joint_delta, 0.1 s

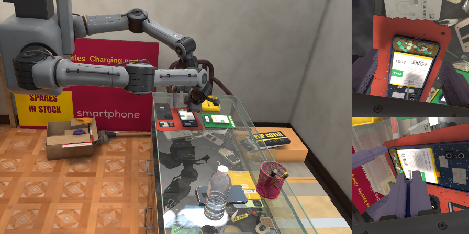R joints 93 11 -109 58 -42 38 -27, 624 46 1025, -5 64 -77, -2 -77 -64, 9. L joints 99 18 -112 67 -69 21 56, 610 122 1005, 1 -15 -99, 100 8 0, 87. Torso joints 460. Base. Camera 362 -1234 1723, 13 86 -50, 99 -10 9

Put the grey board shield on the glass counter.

R464495526490534499501491 L503486489481491501492500 B500500500
